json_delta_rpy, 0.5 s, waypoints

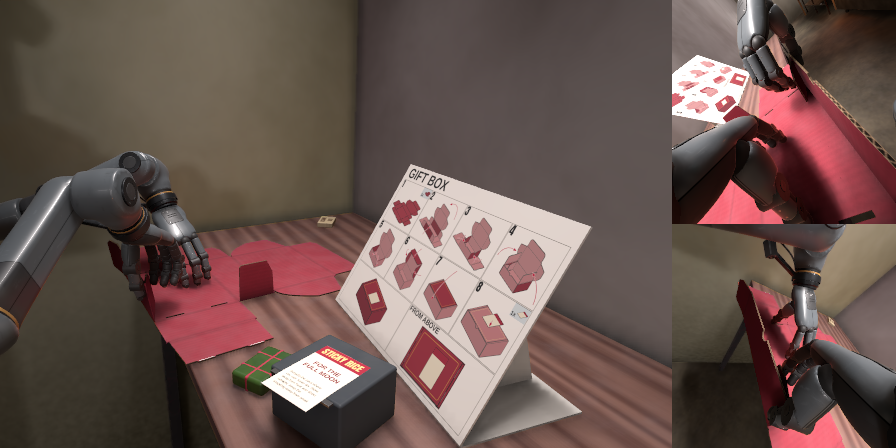R 487 10 60, 0 0 -100, 67 74 0, 41, tips 16 19 123, 26 76 124, 6 76 125, -15 76 121. L 569 150 19, 9 4 -99, -22 98 2, 96, tips 17 13 122, 29 -101 125, 6 -107 125, -18 -107 121. Base. Camera 363 -856 429, 49 82 -29, 86 -51 2

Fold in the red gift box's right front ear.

{"right": {"position": {"x": 6.5, "y": -4.6, "z": 2.9}, "rotation": {"roll": -0.3, "pitch": 0.3, "yaw": -13.9}, "grip": 0.41, "thumb": {"thumb_x": -0.8, "thumb_y": 1.2, "thumb_z": -0.1}, "index": {"index_x": 0.0, "index_y": -1.9, "index_z": 0.8}, "middle": {"middle_x": 0.0, "middle_y": 0.7, "middle_z": 0.0}, "ring": {"ring_x": 0.0, "ring_y": -0.3, "ring_z": 0.8}}, "left": {"position": {"x": -2.9, "y": 3.8, "z": -15.8}, "rotation": {"roll": 3.2, "pitch": 1.7, "yaw": -0.3}, "grip": 0.88, "thumb": {"thumb_x": 0.0, "thumb_y": -0.5, "thumb_z": 0.5}, "index": {"index_x": -1.1, "index_y": 9.2, "index_z": 2.0}, "middle": {"middle_x": 0.0, "middle_y": 1.3, "middle_z": 1.1}, "ring": {"ring_x": -0.5, "ring_y": -0.1, "ring_z": 0.0}}}
